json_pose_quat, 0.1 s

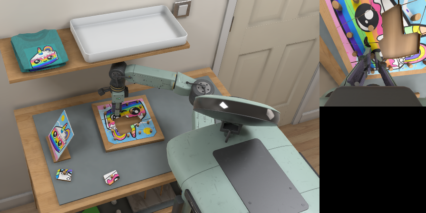R 764 135 48, 0 0 -100, -97 24 0, 9. Base. Camera -505 615 1463, 62 -34 -71, -40 -91 9
{"arm": {"position": [0.764, 0.135, 0.048], "rotation": [0.000, -0.615, 0.789, -0.001], "gripper": 0.009}, "base": [0.000, 0.000, 0.000]}

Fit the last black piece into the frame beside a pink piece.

{"arm": {"position": [0.764, 0.135, 0.047], "rotation": [0.001, -0.615, 0.789, -0.001], "gripper": 0.020}}
